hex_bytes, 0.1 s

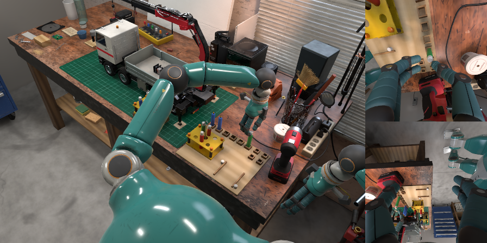R 341 746 478, -25 94 22, -67 0 -74, 110, tips 0 -64 146, 12 63 147, -12 63 147. L 265 792 794, -2 100 0, 83 2 56, 20, tips 0 19 146, 12 -18 147, -12 -18 147. Base. Camera 1735, 0 69 73, 100 0 0

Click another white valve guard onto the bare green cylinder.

80080080080080080020E80080080080080080080080080080C7C3818800800800D72800800800800800800800800800800800800
